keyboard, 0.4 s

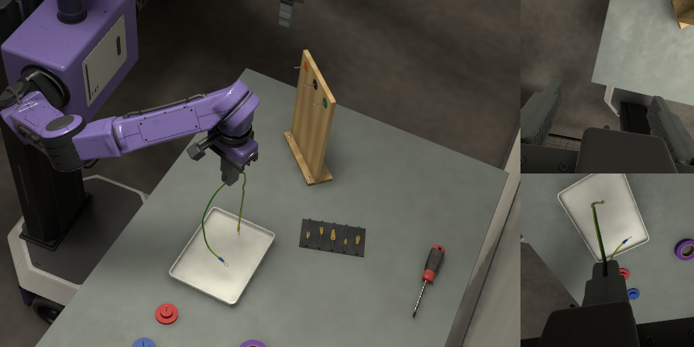R 36 1245 1010, 0 100 0, 74 -1 -67, 3. L 181 1267 1581, 0 100 0, -38 0 -93, 94. Base. Camera 1541, 6 77 63, 100 -8 0

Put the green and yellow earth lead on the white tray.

R> d8 f16 e1 x3
